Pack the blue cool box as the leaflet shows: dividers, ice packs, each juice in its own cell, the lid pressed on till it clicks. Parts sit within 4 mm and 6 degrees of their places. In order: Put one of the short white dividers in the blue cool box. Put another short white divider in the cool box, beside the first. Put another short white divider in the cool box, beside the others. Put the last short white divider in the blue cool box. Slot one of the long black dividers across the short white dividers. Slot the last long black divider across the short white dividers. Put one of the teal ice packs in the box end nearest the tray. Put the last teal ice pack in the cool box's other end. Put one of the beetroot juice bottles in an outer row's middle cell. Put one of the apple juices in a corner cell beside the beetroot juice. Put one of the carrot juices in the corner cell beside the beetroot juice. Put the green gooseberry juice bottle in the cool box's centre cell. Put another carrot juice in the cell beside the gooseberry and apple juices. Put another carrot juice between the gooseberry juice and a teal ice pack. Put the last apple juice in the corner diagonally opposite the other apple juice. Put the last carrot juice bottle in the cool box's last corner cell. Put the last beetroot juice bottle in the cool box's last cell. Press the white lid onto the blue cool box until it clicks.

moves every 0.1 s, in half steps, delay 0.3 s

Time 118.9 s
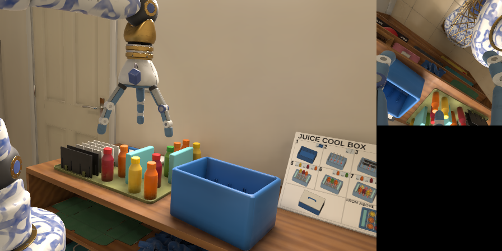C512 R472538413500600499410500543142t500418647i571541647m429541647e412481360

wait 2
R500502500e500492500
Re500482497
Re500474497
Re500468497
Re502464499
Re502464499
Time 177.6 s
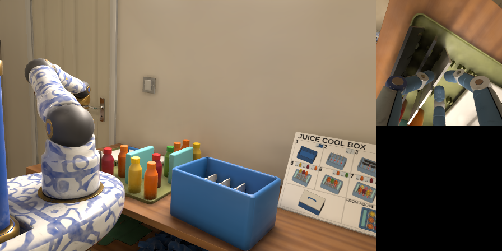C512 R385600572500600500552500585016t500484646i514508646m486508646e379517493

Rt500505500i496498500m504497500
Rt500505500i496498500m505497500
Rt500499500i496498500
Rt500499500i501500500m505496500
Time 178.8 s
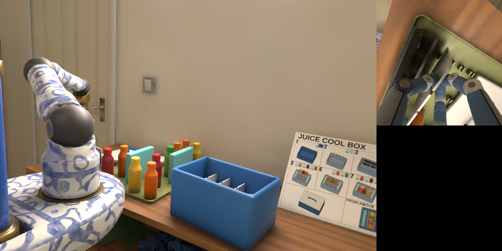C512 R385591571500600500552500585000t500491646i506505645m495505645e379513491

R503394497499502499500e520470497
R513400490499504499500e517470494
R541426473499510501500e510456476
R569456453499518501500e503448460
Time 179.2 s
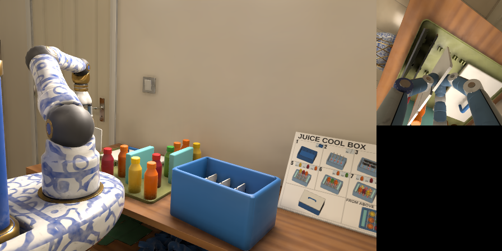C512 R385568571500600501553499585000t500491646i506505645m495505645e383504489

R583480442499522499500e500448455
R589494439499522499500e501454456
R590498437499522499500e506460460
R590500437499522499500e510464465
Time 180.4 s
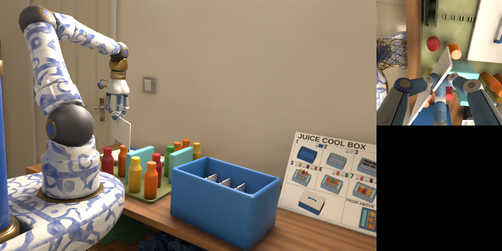C512 R437557534499600501585500552000t500491646i506505645m495505645e392478468

R592500439497524497500
R592500439497524497500
R590500437500522497500
R592498436500522497500
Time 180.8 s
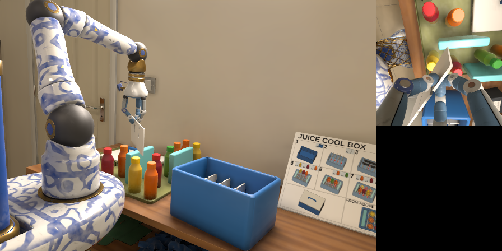C512 R457556520499600500593501536000t500491646i506505645m495505645e398474467

R592498436499522499500e541496518
R592500439499524499500
R589500439499524499500
R590498437499522499500
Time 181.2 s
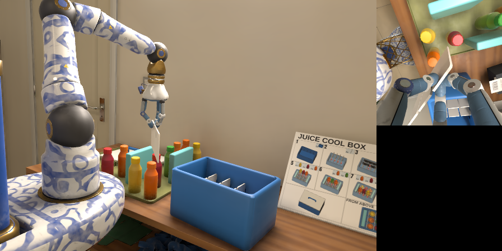C512 R477556506499600501598501520000t500491646i506505645m495505645e408472469

R590498437499522499500
R590500437499522499500e561508524
R590500437500522497500e564512524
R590498437500524497500e569514521
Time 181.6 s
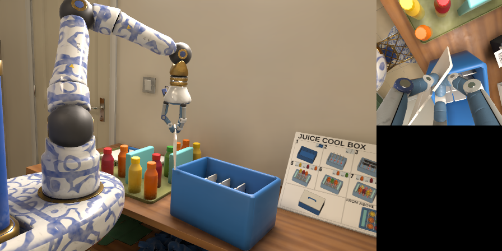C512 R497556492499600500600501502000t500491646i506505645m495505645e421471472

R590498437499524499500
R590500437499522499500
R589500439500522497500
R585498440500522497500e579528505
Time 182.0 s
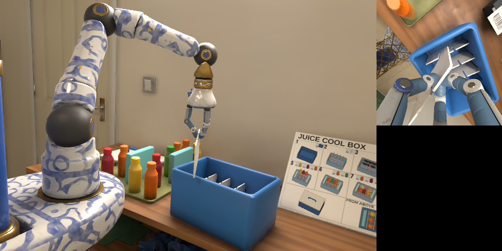C512 R517556478499600500599501484000t500491646i506505645m495505645e438474477

R569498450499518499500
R551500466499512499500
R527500482500506497500
hold
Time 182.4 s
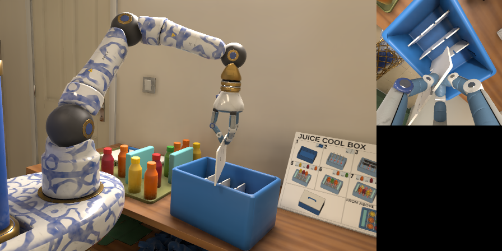C512 R535556465499600500595501468000t500491646i506505645m495505645e455480478

hold
hold
R523502489496502501500
R540506477490502504500
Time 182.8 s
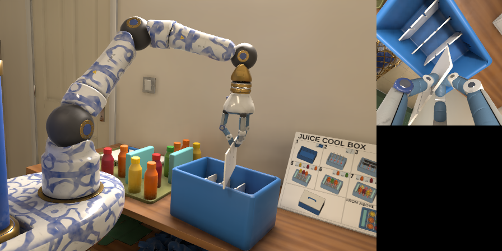C512 R538556462500600500594500466000t500491646i506505645m495505645e459481477

R540518477487502501500
R527528484486506494500
R507530496486512486500
R494528506484518479500e461518545
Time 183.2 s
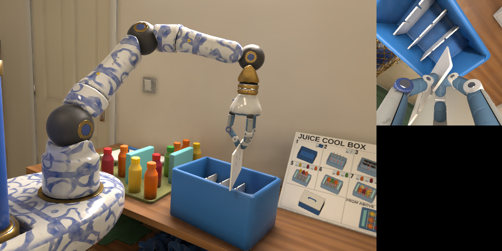C512 R544558458498600494594500465000t500491646i506505645m495505645e466486478

R489526509486522475500e449520551
R486528509486524475500
R487532507489524475500m528481473
R489534509489520475500
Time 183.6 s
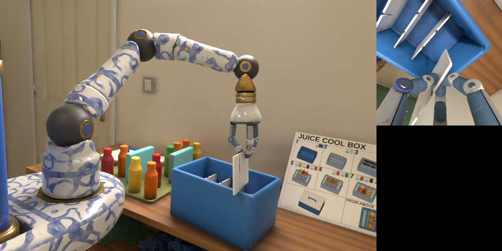C512 R545565458510598482587483454000t500491646i506505645m496505645e460490487

R489538506489516477500
R489542506490512479500
R490540504490506482500
R492534506491504486500m524479475
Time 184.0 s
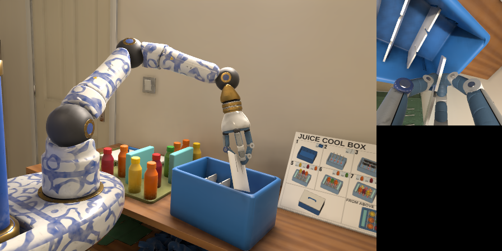C512 R543572460525592471574463444000t500491646i507503645m498506644e449497497

R494522503m523479476
hold
R500500500501500499500m522479477
R500500500m521479477
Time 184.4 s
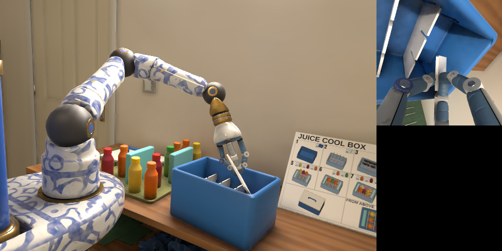C512 R541579461533587464567451444001t500490646i508502645m500507643e444504502

hold
R501498499501500501500
R504488499506500506500
R506478497509500508500m520478478
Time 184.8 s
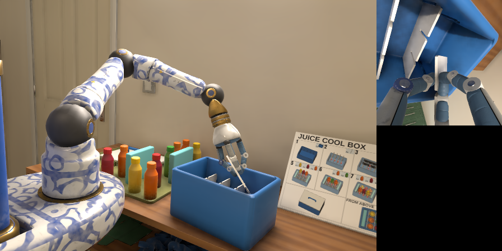C512 R541579461534587464567451444001t500490646i509502645m501507643e443504502

R507474496510500510500
R507472496510500510500
R507474496510500510500e523480480
R508474497510500510500t501527482e521482482
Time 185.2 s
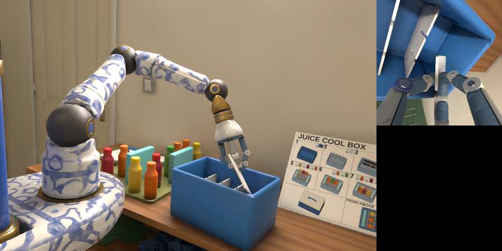C512 R542575460529590468570457442000t500490646i508502645m500506644e447499499

R510472496509500508500t501527482e523480477
R510472493510500510500t501527482m521478477e524480476
R513468493511498511500t501527482
R518464493513498513500t501527482
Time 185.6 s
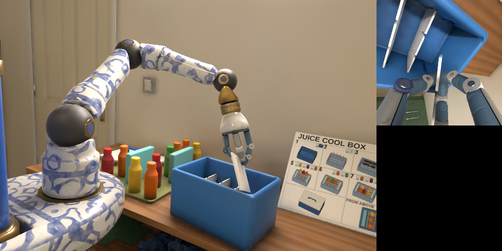C512 R544569460523594475572467440000t500491646i508502645m500506644e451495494

R521462490516500515500t501527482
R523464489517498514500t501527481
R524464490517498514500t501527481
R523464491516498515500t501527481
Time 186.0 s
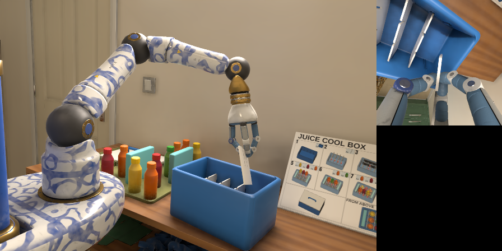C512 R547561458513598485575480437000t500491646i508502645m500506644e460490487

R521466490514498514500t501527481
R516472490513500510500t501527481
R508484494t501527481
R503496500501500501500t501527481
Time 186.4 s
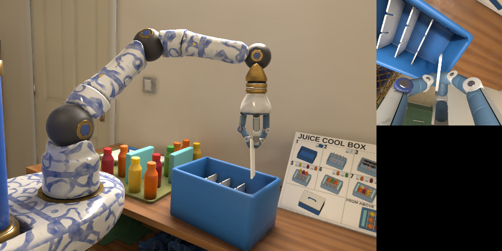C512 R552554457502600497578496437000t500491646i508502645m500506644e471488477

R500500500t501527481m520477477
Rt501527481
Rt501527481
Rt501527481
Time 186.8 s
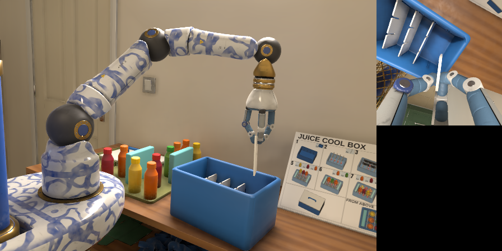C512 R553552456500600500577500437000t500491646i508502645m499506644e473488475

R499500501t501527481
Rt501527481
Rt501527481
R500500500t501527481
Rt501527481
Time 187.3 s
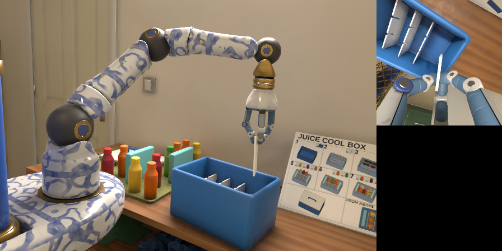C512 R553552456500600500577500437000t500491646i508502645m499506644e473488475

Rt501527481
R513498496503500500500t501527481m520477478
R534498489507500499500t501527481
R551500483511500497500t501527481
R558500479513500496500t501527481e552522464
R561500479514500494500t501527481m520476477e554524457
R561500479516500496500t501527481e554528452
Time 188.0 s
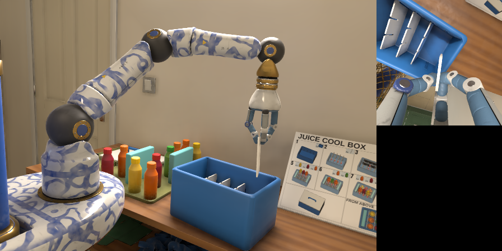C512 R558552455501600503577501437000t500491646i508502645m499506644e479490470

R561500479516500496500t501527481
R562504480514500494500t501527481
R559514480514500494500t502527481
R552530481513500496500t502527481
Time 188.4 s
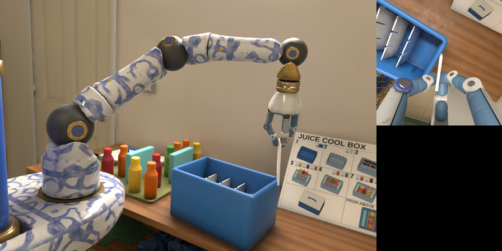C512 R571552450503599514578506437000t500491646i508502645m499506644e492497460

R541546487510500499500t502527481m519476478
R527562493507500499500t502527481
R513570496503500500500t502527481
R504572499501500501500t502527481
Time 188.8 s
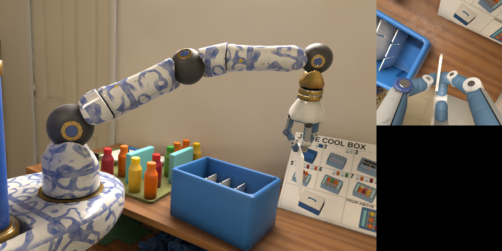C512 R583557446505597523578510438000t500491646i508502645m499506644e502506448

R503572500501500501500t502527481
R500572500500500503500t502527481
R500572500t502527481e510534513
R500572500500500503500t502527481
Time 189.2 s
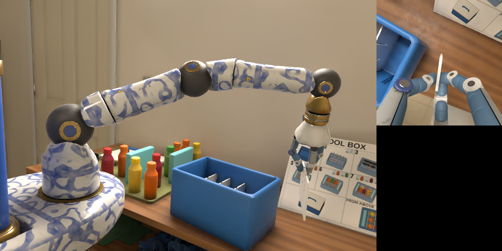C512 R586572446504597525578513438000t500490646i508502645m499506644e504512449

R500568500500502503500t502527481
R500564500500502503500t502527481
R500554500499500501500t502527481
R500536500t502527481
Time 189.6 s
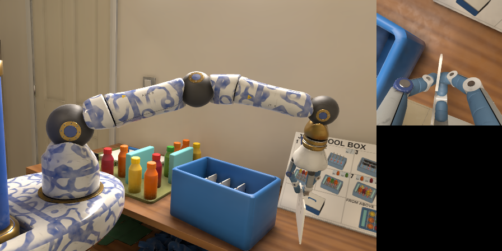C512 R586589446502597526577515438000t500490646i508502645m499506644e507520450

R499522499500500500500t502527481
R499518499t502527481
R500514500t502527481
R500506500t502527481
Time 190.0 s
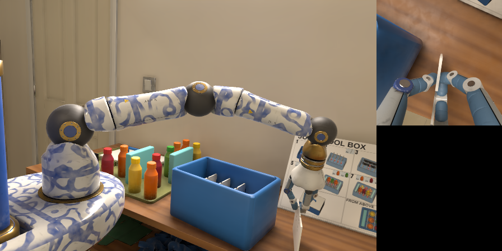C512 R586599446501597525577516438000t500490646i508502645m499506644e508524450

Rt502527481m518475478
Rt502527481
Rt502527481
R500500500t502528481
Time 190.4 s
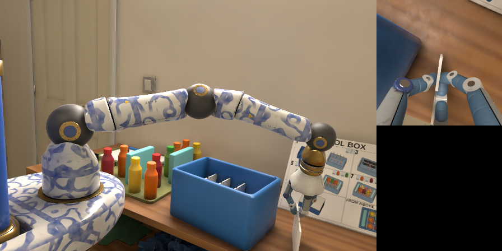C512 R586602446500597525577516438000t500490646i508502645m499506644e508525450

R500504500t502528481
R500506500t502528481
Rt502528481
Rt502528481
Rt502528481m518475479
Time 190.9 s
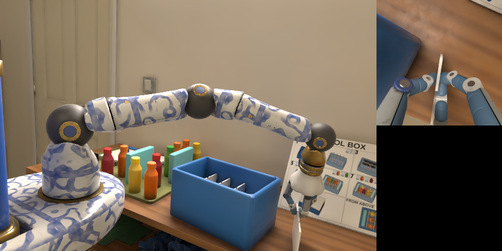C512 R586602446501597525577516438000t500490646i508502645m499505644e508526450

Rt502528480
R500502500500496500500t501515492i483492489m511488491
R501502504500490497500t500500501i499500500m501500500
R501500504499484496500t500499500i501500500m499500500
R501502504494476494500t500499499i501501499m499500499
R501502501490470493500t500499499i501501499m499500499
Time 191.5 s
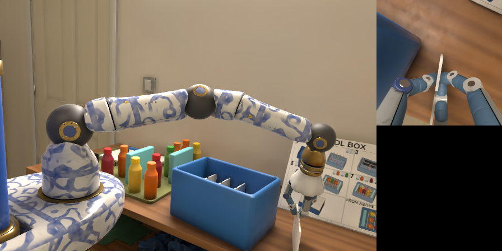C512 R586602446501597525579515441001t500490647i509502646m499507645e508526450

R500500503487470493500t500498499i502501499m498500499
R500500503484472496500t500494500i506504501m491502501
R500500503480476497500t500493500i506506501m490502502
R500500503477482497500t500496500i504504501m491502502e494512531
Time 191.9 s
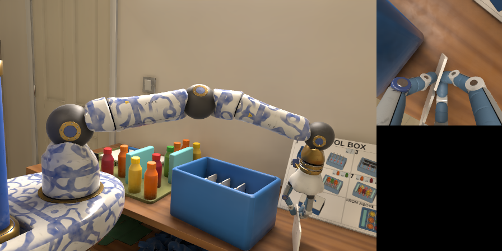C512 R586602446501598519590508458006t500487647i511504645m496508644e508526452

R500500503477492500500t500499500i501502501
R499500501483498500500t500501500
Rm498500500
Rt500501500
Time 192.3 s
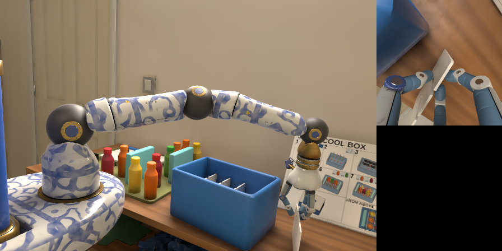C512 R586602446500600503595501470020t500481646i516509646m486509646e507528457

hold
hold
R496498487
R493498473
R490498468
